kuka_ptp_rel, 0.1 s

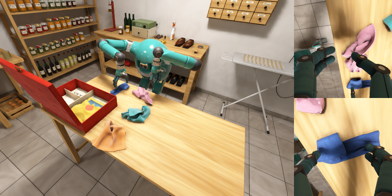R joints 133 43 -85 89 105 -86 90, 519 -1 59, 2 -1 -100, 96 -27 2, 100, tips 0 -59 145, 12 57 147, -12 58 147. L joints 113 88 -53 114 -69 106 48, 443 273 140, -1 -1 -100, 99 -17 -1, 35, tips 0 27 145, 12 -25 147, -12 -26 147. Torso joints 331. Base. Camera 1271 660 714, -68 -37 -63, -51 86 5

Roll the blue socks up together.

R: PTP_REL {A1 -0.01, A2 -0.02, A3 0.03, A4 0.18, A5 -0.02, A6 0.02, A7 0.20}
R: GRIP(100.0)
L: GRIP(34.6)
